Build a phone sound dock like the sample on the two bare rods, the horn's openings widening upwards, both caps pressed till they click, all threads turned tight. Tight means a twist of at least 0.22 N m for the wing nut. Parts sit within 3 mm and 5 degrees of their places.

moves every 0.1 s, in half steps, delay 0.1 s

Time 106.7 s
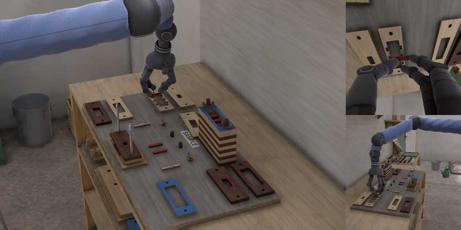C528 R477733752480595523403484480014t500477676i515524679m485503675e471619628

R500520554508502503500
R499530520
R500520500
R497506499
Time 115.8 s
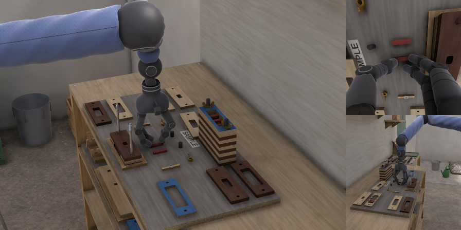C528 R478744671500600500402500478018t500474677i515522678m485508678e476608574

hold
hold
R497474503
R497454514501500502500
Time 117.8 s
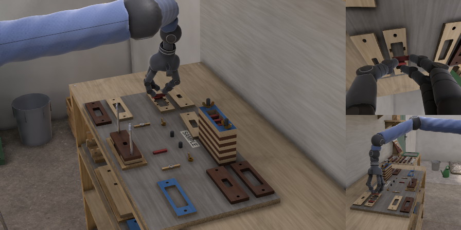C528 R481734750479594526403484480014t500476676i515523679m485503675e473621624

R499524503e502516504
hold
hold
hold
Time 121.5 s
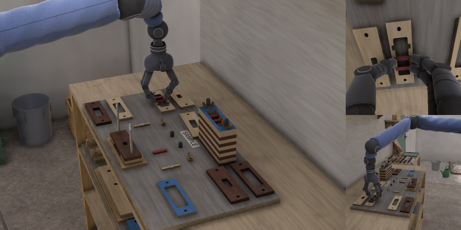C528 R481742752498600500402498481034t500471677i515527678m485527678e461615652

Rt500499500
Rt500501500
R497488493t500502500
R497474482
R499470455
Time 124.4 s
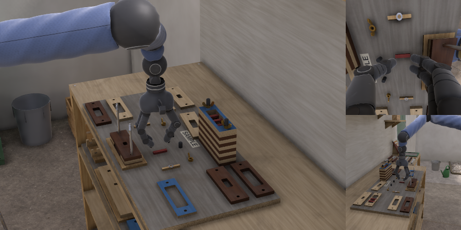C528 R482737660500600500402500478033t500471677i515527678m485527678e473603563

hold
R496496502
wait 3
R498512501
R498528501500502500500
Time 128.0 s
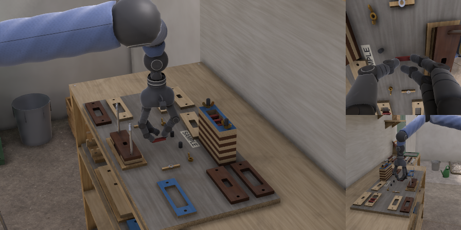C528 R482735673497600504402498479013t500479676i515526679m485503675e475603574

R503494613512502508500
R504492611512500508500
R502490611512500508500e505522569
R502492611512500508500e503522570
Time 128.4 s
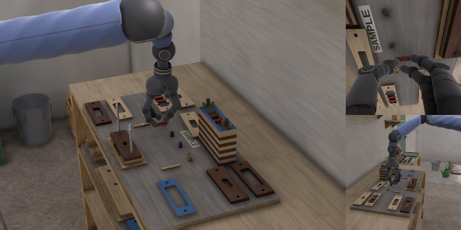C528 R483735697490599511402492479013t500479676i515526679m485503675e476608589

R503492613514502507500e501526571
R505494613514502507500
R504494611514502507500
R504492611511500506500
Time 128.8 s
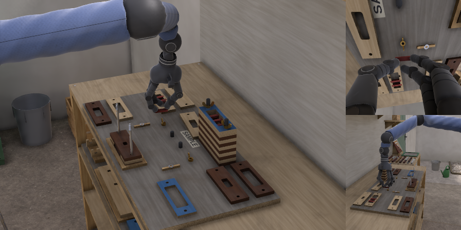C528 R484734721484597520403488480013t500479676i515526679m485503675e476613604

R504498604511500506500
R502504594511502506500
R500520558508502503500
R499530524
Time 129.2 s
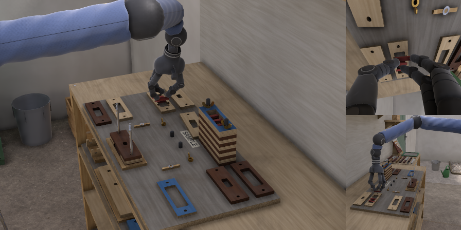C528 R485734742479594526404484479013t500479676i515526679m485503675e474619618

R499522503
R497508499
hold
hold
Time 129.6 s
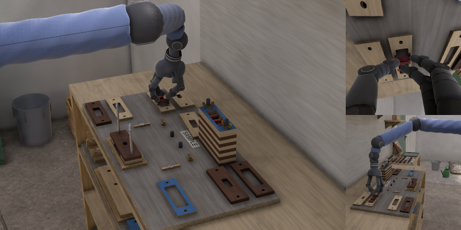C528 R485738743479594527403484479013t500479676i515526679m485503675e474622618

hold
hold
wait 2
R498500501
R496502502e499502507
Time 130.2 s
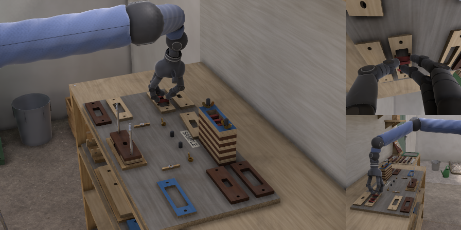C528 R485738743479594527403485479013t500479676i515526679m485503675e474622618

R496506502e497504510
R498508501e499508507
R501506502
R503500503502500499500
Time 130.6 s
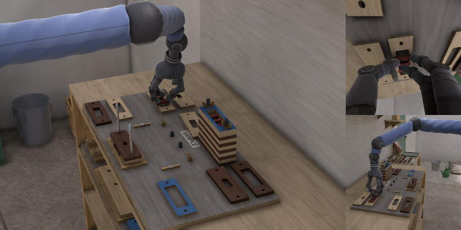C528 R485740743479594527403485479013t500479676i515526679m485503675e474622618

R499498503505500491500
R493500499506500483500
hold
hold
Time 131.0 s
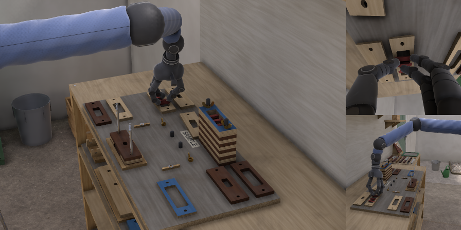C528 R485740743486594530403493479013t500479676i515526679m485503675e475621615

R497500499499500498500
R497500499497500497500
R498500501490500496500
R497500503485500495500
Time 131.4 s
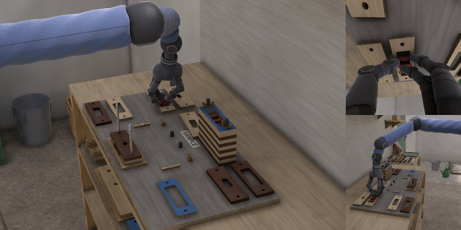C528 R485741742488595527403494479013t500479676i515526679m485503675e474620617

R496500506483500494500
R496500506483500494500
R494502507479500491500
R495504509477500490500
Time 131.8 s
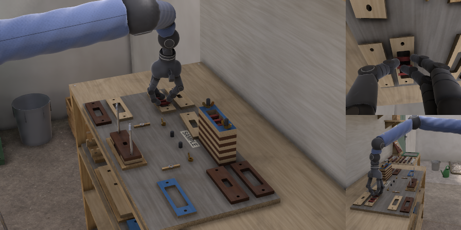C528 R485741743492599515402495479013t500479676i515526679m485503675e471616629

R493504509474500489500
R493504509477502490500
R494504507484502493500
hold
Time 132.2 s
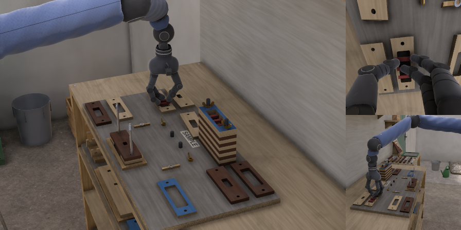C528 R485741744497600500402497481013t500479676i515526679m485503675e464613644

hold
hold
R496500500
R496496502
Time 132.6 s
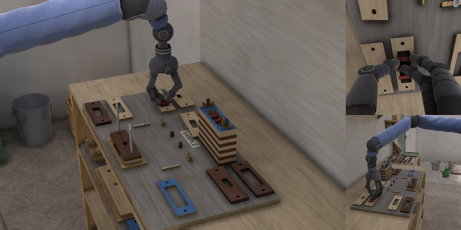C528 R485741744498600500402498481013t500479676i515526679m485503675e464613645

R496492502
R496488502
R497488499
hold
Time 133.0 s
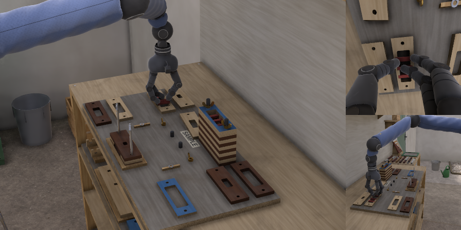C528 R485740744498600500402498481013t500480676i515527679m485503675e464612644

hold
hold
R481488497
R463480489e504484488
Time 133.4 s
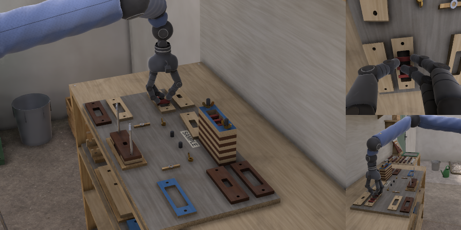C528 R484739744498600500402498481012t500480676i515527679m485503675e464612644

R437482478e509484475
R421494472e512496471
R434516475e510512481
R458530487
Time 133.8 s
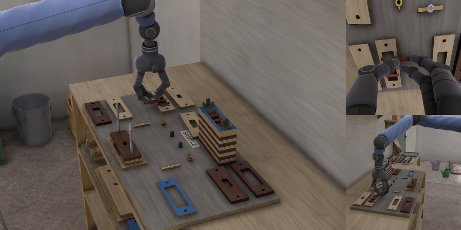C528 R471738739499600500402499481012t500480676i515527679m485503675e467609638

R481530497
R494522500
hold
hold
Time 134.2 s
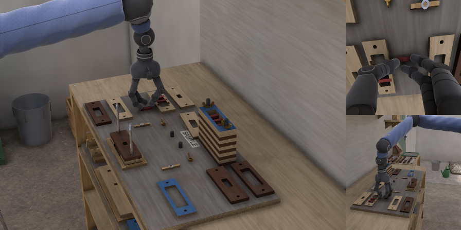C528 R468743738498600500402498481012t500480676i515527679m485503675e467612638

hold
hold
hold
Rt500504498i500491497m500506501
Rt500497500i500497498m500517503
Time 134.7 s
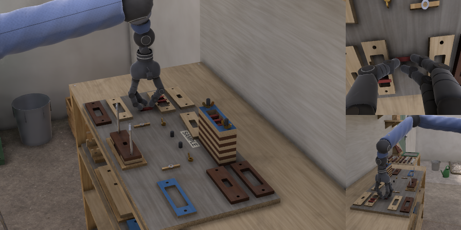C528 R468743738498600500402498481013t500480676i515527679m485504675e467612638

Rt500492501i500500499m500523503
Rt500492501i500502499m500519502
Ri500503500
hold
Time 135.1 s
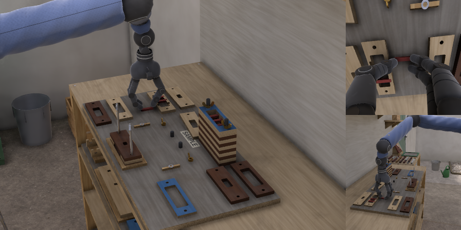C528 R468743738498600500402498481032t500472677i515527678m485526678e467612638

hold
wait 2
R498494501
R496474502
R494454500501498497500
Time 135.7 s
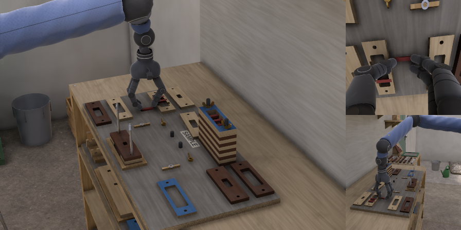C528 R468742738498600500402498481034t500471677i515528678m485527678e467611638

R492462501500496496500
R492486501500496496500
R493502503
hold
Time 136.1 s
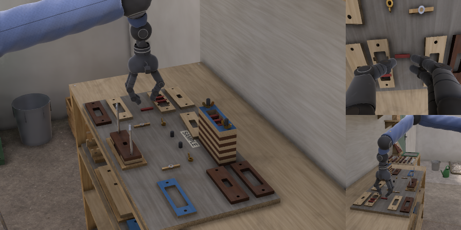C528 R467738738500600500402500479034t500471677i515528678m485527678e467608637

hold
hold
R498512501500504500500
R499528503500508500500
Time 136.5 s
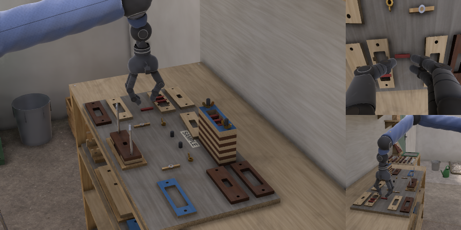C528 R467738738500600500402500480034t500471677i515528678m485527678e467609637

R499532503
R499522503
R498510501
hold
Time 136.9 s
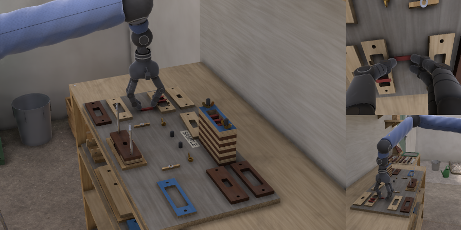C528 R468744738500600500402500482034t500471677i515528678m485527678e467613638

hold
hold
hold
hold
Rt500504500i500497500m500497500
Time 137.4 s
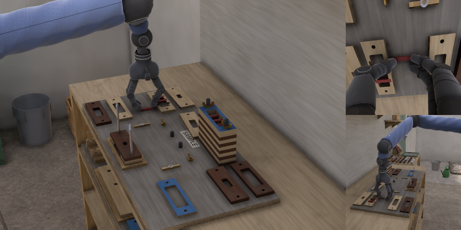C528 R468744738500600500402500482034t500471677i515528678m485527678e467613638

Rt500506500i500495500m500495500
Rm500495500
Rt500506500i500495500m500495500
Rt500506500i500499500m500495500
Rt500506500m500495500
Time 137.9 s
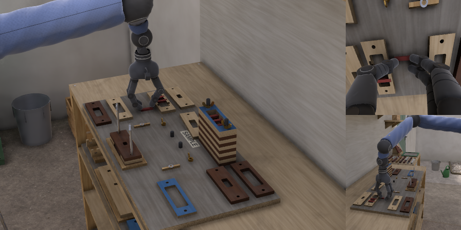C528 R468744738500600500402500482023t500477677i515524678m485522678e467613638

Rt500500499m500495500
Rm500495500
Rm500495500
Ri500499500m500495500
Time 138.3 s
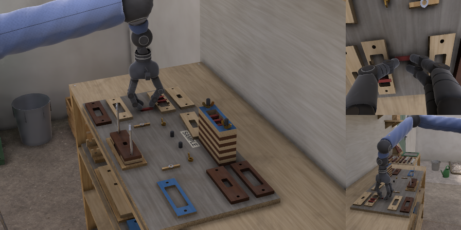C528 R468744738500600500402500482020t500477677i515525678m485516678e467613638

Rm500495500
Rm500495500
Rm500495500
Rt500502499i500498499m500499499
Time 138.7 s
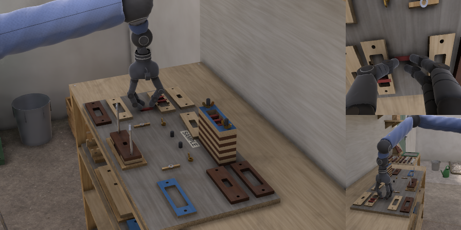C528 R468744738500600500402500482018t500477676i515525678m485510678e467613638

Rt500505498i500495498m500497498
Rt500509497i500492498m500496497
Rm500495498
Rt500509497
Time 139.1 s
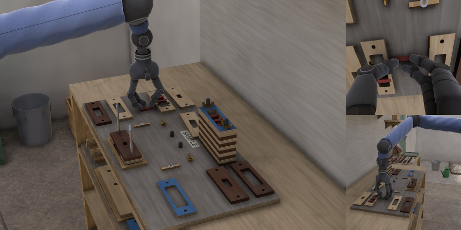C528 R468744738500600500402500482015t500478676i515525678m485506676e467613638

hold
hold
R501474502503500501500
R510452504506500504500e504476479
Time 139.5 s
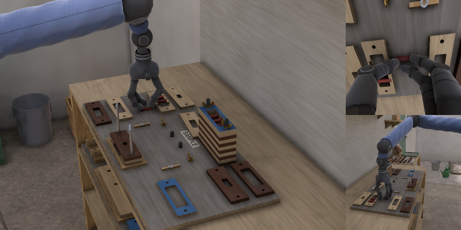C528 R468742738500600501402500482013t500479676i515526679m485504675e467612637

R535454507516500513500
R557476512525498520500
R569494511531498522500
R566500514531498522500
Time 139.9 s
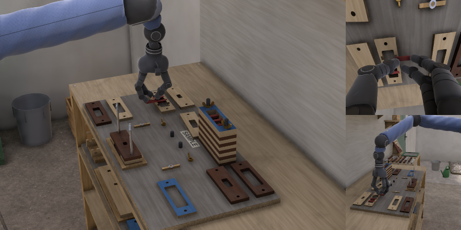C528 R478736741488598515402491480013t500479676i515526679m485504675e472614625

R548508511524498516500
R527512508517500510500
R509508507
hold
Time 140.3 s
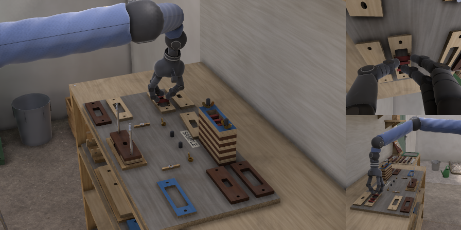C528 R485738743479594527404485478013t500479676i515526679m485503675e474621618

hold
hold
hold
hold
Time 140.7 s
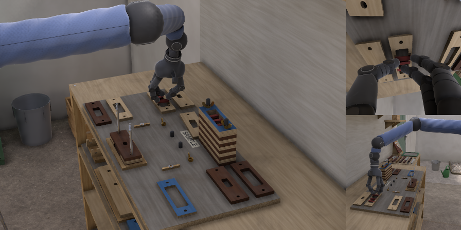C528 R485739743479594527403485479013t500479676i515526679m485503675e474621618

R498500501
hold
R498498501
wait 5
R496504502
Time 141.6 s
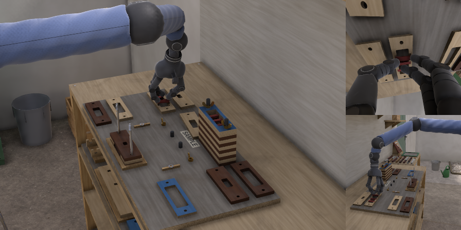C528 R485739743479594527403485479013t500479676i515526679m485503675e474622618

R496510502
R499508503
R503500503
R501498502503500492500
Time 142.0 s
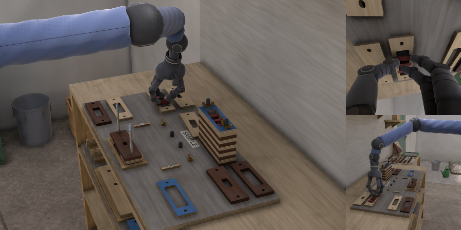C528 R486740743479594527403485479013t500479676i515526679m485503675e474623618

R496500500506500483500
R493500499505500485500
hold
R497498499499500498500
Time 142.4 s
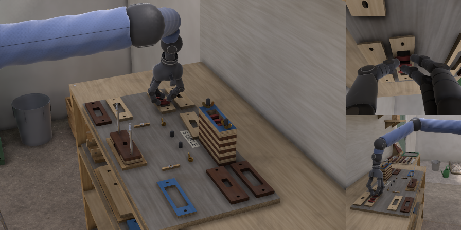C528 R486741743487594530403494478013t500479676i515527679m485503675e475622615

R497498499496500500500
R498498501490500497500
R495500504485500495500
R495500504484500493500
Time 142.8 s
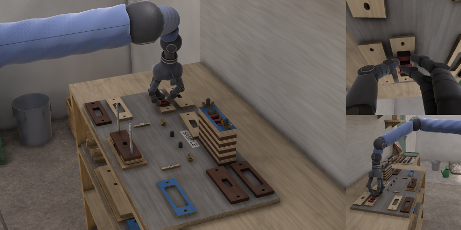C528 R486741743489596524403494479013t500479676i515527679m485503675e474620620

R494502507484500493500e481480564
R496502506479500491500e474478580
R495502509475500491500
R493502509475500491500
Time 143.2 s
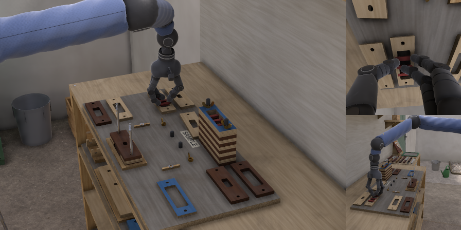C528 R485742743494599511402496479013t500479676i515526679m485503675e469615634

R493502509477500490500
R496500506484500493500
hold
hold
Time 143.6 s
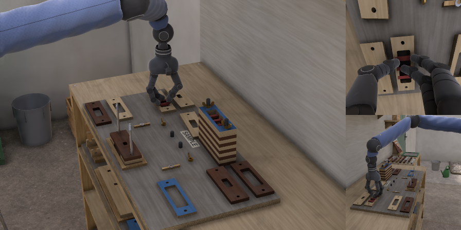C528 R485742744497600500402497480013t500479676i515527679m485503675e464613645

hold
Rt500506498i500491497m500503500
Rt500499499i500497498m500513502
Rt500491501i500503499m500524503
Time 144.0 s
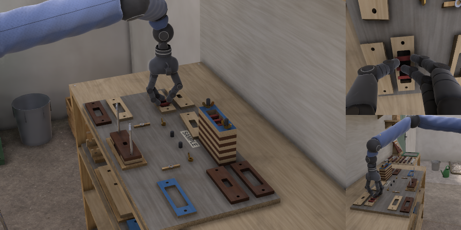C528 R485742744498600500402498479015t500479676i515526679m485507676e464613645

Rt500488501i500505500m500525503
Rt500489501i500506500m500517501
hold
Rt500498500
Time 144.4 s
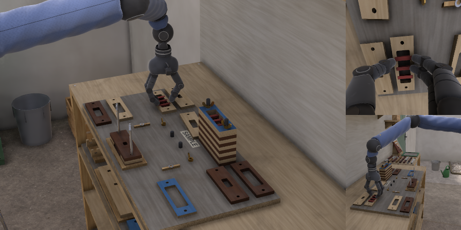C528 R485742744498600500402498479041t500467677i515531678m485530678e464613645

hold
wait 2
R499490503
R506474509499498498500
R521462524499492498500
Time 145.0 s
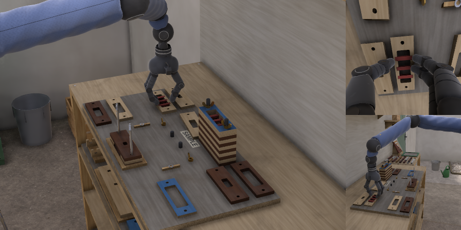C528 R486740745498600500402498479042t500467677i515532678m485531678e464612645

R540462544501486497500
R551466557501484497500
R554470558501484497500
R542486545501486497500
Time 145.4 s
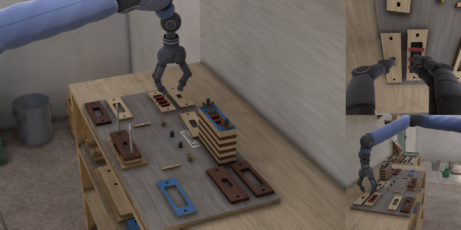C528 R496733755499600500405499469042t500467677i515532678m485531678e457611657

R522508523
R507516506
R500508500
R496500500499498498500
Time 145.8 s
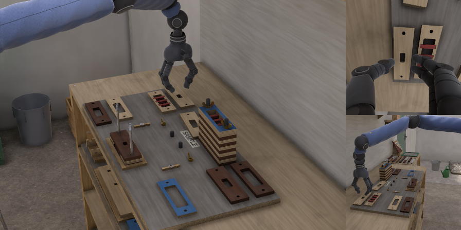C528 R499735758499600500406499466042t500467677i515532678m485531678e455613662

R496498500
R496498502
hold
R496506500
